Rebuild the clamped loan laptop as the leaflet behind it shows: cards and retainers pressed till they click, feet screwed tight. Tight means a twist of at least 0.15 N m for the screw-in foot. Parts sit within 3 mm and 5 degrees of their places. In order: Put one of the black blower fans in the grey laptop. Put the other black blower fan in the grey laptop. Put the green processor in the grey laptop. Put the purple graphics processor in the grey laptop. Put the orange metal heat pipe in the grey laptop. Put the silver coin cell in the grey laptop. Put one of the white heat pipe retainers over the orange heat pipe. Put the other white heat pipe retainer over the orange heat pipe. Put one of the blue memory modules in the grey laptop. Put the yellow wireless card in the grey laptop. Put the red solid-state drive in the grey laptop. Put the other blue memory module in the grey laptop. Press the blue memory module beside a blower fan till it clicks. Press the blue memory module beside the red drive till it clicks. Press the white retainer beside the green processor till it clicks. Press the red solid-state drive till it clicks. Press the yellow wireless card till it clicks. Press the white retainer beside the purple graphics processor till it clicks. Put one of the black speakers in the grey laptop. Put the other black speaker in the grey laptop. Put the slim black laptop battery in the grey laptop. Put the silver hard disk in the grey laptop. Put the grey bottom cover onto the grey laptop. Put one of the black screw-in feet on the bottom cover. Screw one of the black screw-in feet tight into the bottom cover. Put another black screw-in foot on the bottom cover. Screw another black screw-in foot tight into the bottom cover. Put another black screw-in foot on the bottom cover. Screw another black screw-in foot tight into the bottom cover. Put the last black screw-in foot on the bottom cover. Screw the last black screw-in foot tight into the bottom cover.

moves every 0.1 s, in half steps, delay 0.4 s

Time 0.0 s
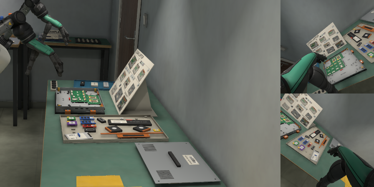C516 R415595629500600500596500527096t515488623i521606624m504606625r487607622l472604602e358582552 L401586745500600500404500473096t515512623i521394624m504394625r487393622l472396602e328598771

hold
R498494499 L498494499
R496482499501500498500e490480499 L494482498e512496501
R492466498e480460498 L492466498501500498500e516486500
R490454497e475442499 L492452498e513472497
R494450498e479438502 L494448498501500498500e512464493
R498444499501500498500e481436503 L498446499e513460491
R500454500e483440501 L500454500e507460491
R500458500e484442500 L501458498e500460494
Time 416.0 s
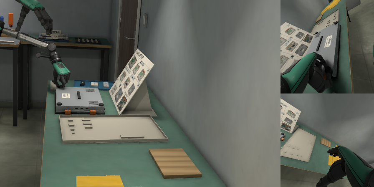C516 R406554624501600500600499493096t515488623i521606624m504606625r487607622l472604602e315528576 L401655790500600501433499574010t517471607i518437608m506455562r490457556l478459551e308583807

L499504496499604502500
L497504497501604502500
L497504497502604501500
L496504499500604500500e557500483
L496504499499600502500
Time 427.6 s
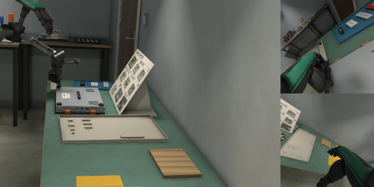C516 R407554624501600500600500493096t515488623i521606624m504606625r487607622l472604602e315528576 L400655790500600501523500403010t517471606i518436607m507456571r490460563l479460557e335586806

L501502502500618500500m500500497r500499497l500500498
L502502501500606500500
L502502501500590500500m500499498l500499498
L502502501498580499500
L502502501498572499500r499499499
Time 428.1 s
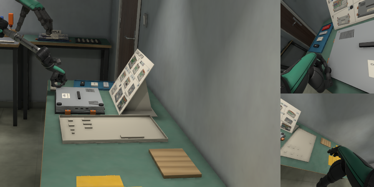C516 R406554624501600500600499494096t515488623i521606624m504606625r487607622l472604602e316528576 L400655790500600500433500426010t518471607i518436607m507456566r490460559l479459554e309581807

L502502501498566499500
L502502501498562499500
L502502501500562500500
L502502501500570500500
L502502501498580499500
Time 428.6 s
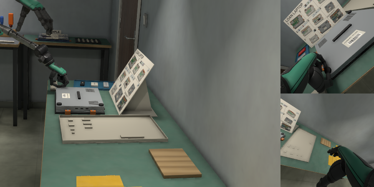C516 R407554624501600500600499493096t515488623i521606624m504606625r487607622l472604602e316528576 L401655790499600501400499500010t518471607i518436607m507455563r490459556l478458551e300574804

L502502499498588499500
L502502499499600502500
L501502498499612502500
L501502498498616501500
L501502496499616502500
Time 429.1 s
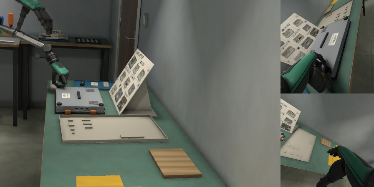C516 R406554624501600500600499493096t515488623i521606624m504606625r487607622l472604602e316528576 L401655790500600501419499559010t518471607i518436608m507455563r490458556l478458551e305578806

L499502498499618502500
L499502498499618502500e592514482
L499502498501616502500
L499502498502612501500
L498502499501590502500
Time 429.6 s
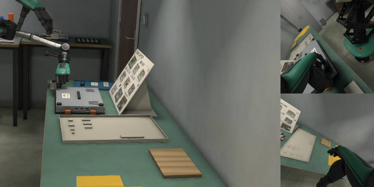C516 R407554624501600500600499493096t515488623i521606624m504606625r487607622l472604602e316528576 L401655790501600501495499600010t518470607i518436608m507455563r490458556l478458551e327585807

L498502499501564502500
L500502500501534502500
hold
L500500500500502500500
hold
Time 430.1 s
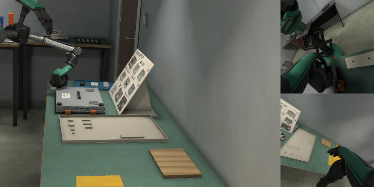C516 R407554624501600500600499493096t515488623i521606624m504606625r487607622l472604602e315528576 L401655789501600500587499550010t518470607i518436608m507455563r490458556l478458551e345588802

hold
L500500500502498501500t500492497i501507497r500499500
L500500500502496501500t500498499i500502499
L500500500500494500500t500501500i500499500r500501500
L500500500500488500500t500502500r500501500
L500500500500470500500t500503500i500498500
